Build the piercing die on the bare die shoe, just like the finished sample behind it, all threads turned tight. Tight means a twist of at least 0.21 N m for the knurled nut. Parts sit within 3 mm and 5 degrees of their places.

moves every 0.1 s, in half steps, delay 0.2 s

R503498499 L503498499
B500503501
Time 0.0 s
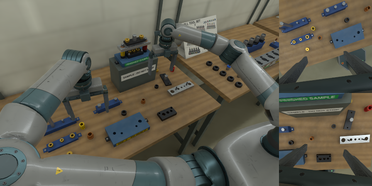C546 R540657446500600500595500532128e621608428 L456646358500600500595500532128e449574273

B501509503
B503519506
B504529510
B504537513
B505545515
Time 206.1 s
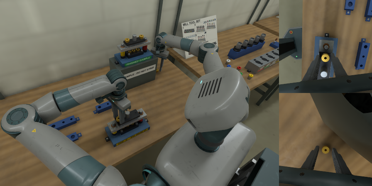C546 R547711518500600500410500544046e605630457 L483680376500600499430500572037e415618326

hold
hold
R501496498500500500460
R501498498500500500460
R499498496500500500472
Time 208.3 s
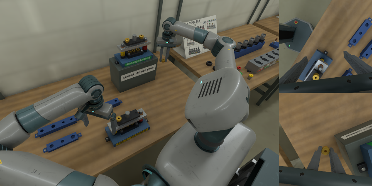C546 R554676498500600501401500488027e628617451 L460673356500600500403500523127e402614292

R518498379496408499500e549504481 L448500491499472502500
R514500380498408499500 L466498495501482503500
R507500380496408499500
R501500380496408499500
R493500379496408499500 L499498497500500500500
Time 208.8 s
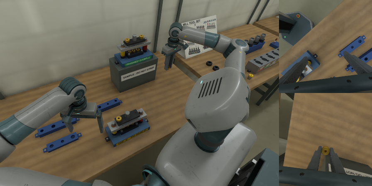C546 R558674472500600501431501427027e639618447 L447673354500600500400500499127e400615284

R487500379498410499500
R478498380497410501500
R471500382498408499500e468490514
R462500383496408499500e450484521
R457500386496408499500e435480524
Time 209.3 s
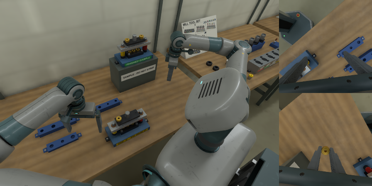C546 R555675447500600501493501400027e639618447 L447673354500600500400500499127e400615284

R447500389498408499500
R442500391497408501500
R436500396498408499500
R431500400498410499500
R425500404498410499500e364484521
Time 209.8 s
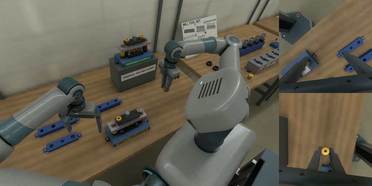C546 R544675424500600501559501419027e621614453 L447673354500600500400500499127e400615284

R421498409497410501500e363484512
R420498413497410501500e361490505
R417498416497410501500e359496498
R413500421498410499500e354496488
R409500426500410500500
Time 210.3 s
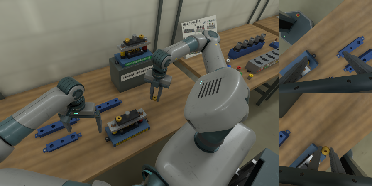C546 R527675404500600500597500476027e590611456 L447673354500600500400500499127e400615284

R415500433500416500500
R425498442499426502500
R445498458499446502500
R463498472499464502500
R484498486499482502500
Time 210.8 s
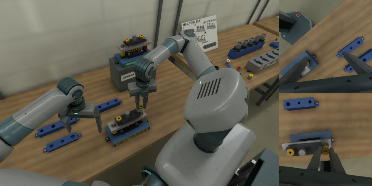C546 R508675390501600500592499538027e563611452 L446673354500600500400500499127e400615284

hold
R501498498
hold
hold
hold
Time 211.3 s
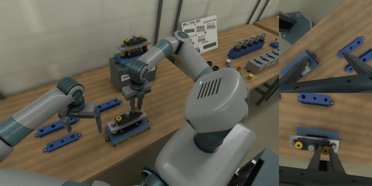C546 R505675387500600500587500548027e560612451 L447673354500600500400500499127e400615284

R502500501
R504500501 L504498501
hold
hold
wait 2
R502508501
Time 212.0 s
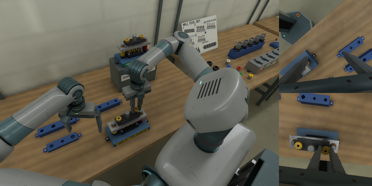C546 R505675387500600500588500548027e560612451 L447673354500600500400500499127e400615284

R502516501
R504520501
R503516499
R503510499
hold
hold
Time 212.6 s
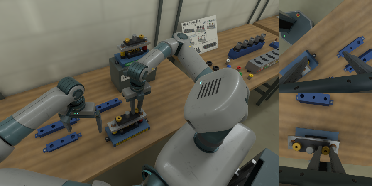C546 R505679388500600500588500548027e560614451 L447673354500600500400500499127e400615284

R503502499500546500500e501490498
R503502499500594500500
R503502499500628500500
R503502499500636500500
R503502499500638500500e501480496
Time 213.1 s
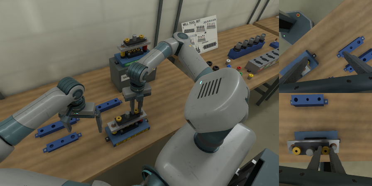C546 R505679388500600500599500517027e561612451 L447673354500600500400500499127e400615284

R503502499500640500500
R503502499500640500500
R503502499500640500500
R503502499500640500500e503478497
R503502499500640500500
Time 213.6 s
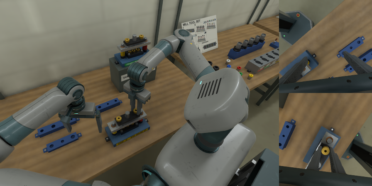C546 R505679388500600500564500423027e561608451 L447673354500600500400500499127e400615284

R503502499500640500500
R503502499500640500500
R503502499500640500500e500478494
R503502499500640500500
R503502499500640500500
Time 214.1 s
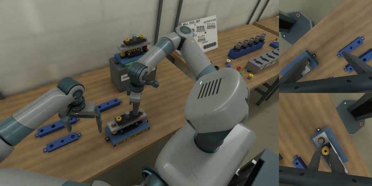C546 R505679388500600500465500406027e562603450 L447673354500600500400500499127e400615284

R503502499500640500500e502478494
R503502499500640500500
R503502499500640500500
R503502499500628500500e500478494 L503498499
R503502499500588500500
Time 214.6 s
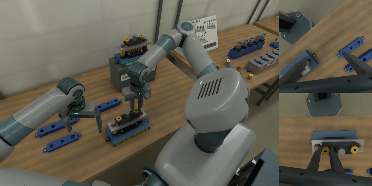C546 R505679388500600500401500485027e563597448 L447673354500600500400500499127e400615284

hold
hold
R503502499500504500500
hold
hold
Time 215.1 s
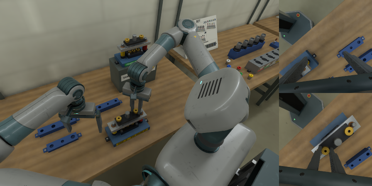C546 R505679388500600500406500533027e563594448 L447673354500600500400500499127e400615284

R503502499500500500511
hold
hold
hold
R503498499500490500500
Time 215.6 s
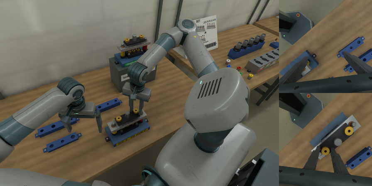C546 R505680388500600500406500534038e562595448 L447673354500600500400500499127e400615284

R503498499500448500500
R503498499500404500500
R502500501500374500500e499528508
R502498501500366500500
R503498499500362500500
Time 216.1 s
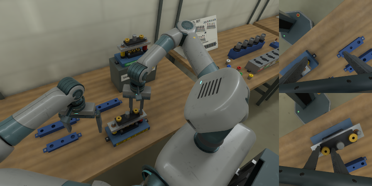C546 R505679388500600500401500488038e562598449 L447673354500600500400500499127e400615284

R503498499500362500500e496526505
R503498499500362500500
R501498498500362500500
R501498498500362500500e496524505
R503500499500362500500
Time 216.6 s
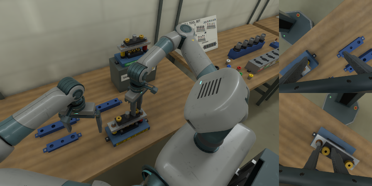C546 R505679388500600500461500408038e562603450 L447673354500600500400500499127e400615284

R503498499500362500500
R503498499498362499500e499524504
R503498499498362499500
R502498501500362500500
R503498499500360500500e497524503
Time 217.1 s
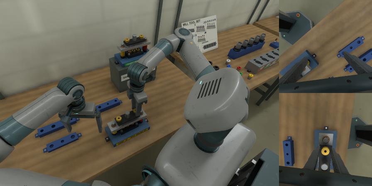C546 R505679388500600500561500421038e561608451 L447673354500600500400500499127e400615284

R503498499500360500500
R503498499500362500500
R501498498500362500500e499520504
R503500499500362500500
R501498498500362500500
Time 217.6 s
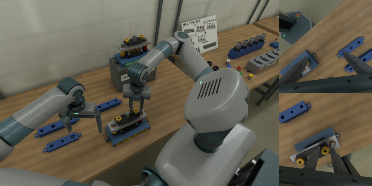C546 R505679388500600500599500514038e561613451 L447673354500600500400500499127e400615284

R503498499500362500500
R503498499501362498500e497522503
R503498499500370500500
R503500499500408500500
R503500499500452500462
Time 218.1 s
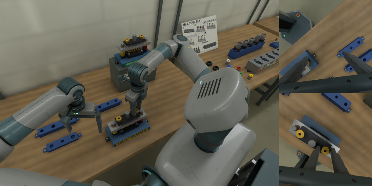C546 R505679388500600500537500593038e560617452 L447673354500600500400500499127e400615284

hold
hold
hold
R502498501500508500500e503486499
R502498501500548500500e505470498
R502498501500594500500
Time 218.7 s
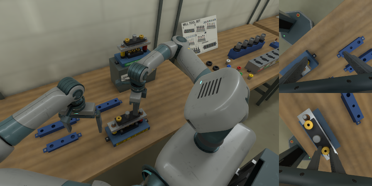C546 R505679388500600500517500598028e560618452 L447673354500600500400500499127e400615284

R502498501500626500500
R502498501500638500500e501480496
R502498501500640500500
R502498501502640501500
R502498501502640501500e501476496
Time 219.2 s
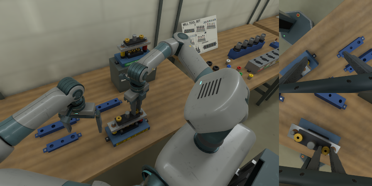C546 R505679388500600500581500559028e561612451 L447673354500600500400500499127e400615284

R502498501502640501500
R504498501500642500500
R504498501500642500500e502478494
R504498501500640500500
R504498501502640501500
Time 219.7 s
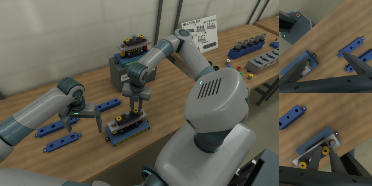C546 R505679388500600500591500458028e561607451 L447673354500600500400500499127e400615284

R504498501502640501500e502476494
R504498499500640500500
R504498499500642500500
R504498499500642500500e502474494
R504498499500640500500
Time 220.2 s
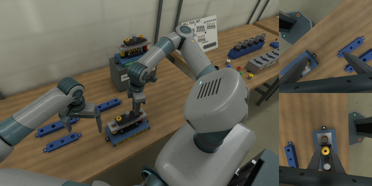C546 R505679388500600500507500400028e562602450 L447673354500600500400500499127e400615284

R504498499501640498500
R504498499501640498500e501474492
R504498499500640500500
R504498499500640500500e503458486
R504498499500640500500
